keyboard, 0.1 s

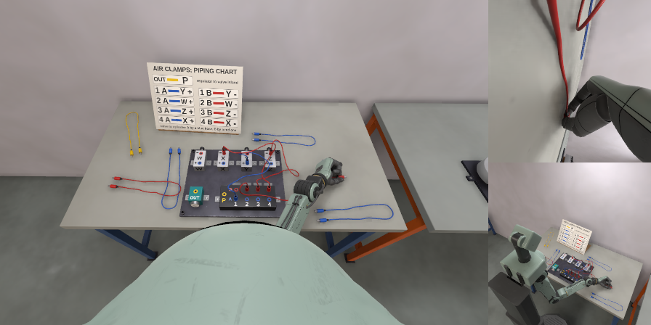R 401 797 466, 87 49 2, -1 -3 100, 0, tips 19 44 148, 21 71 151, 8 52 85, -13 48 76. Base. Head 0 56. Camera 811, 0 83 56, 100 0 0

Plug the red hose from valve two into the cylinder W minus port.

> r3 middle 0 0 -1
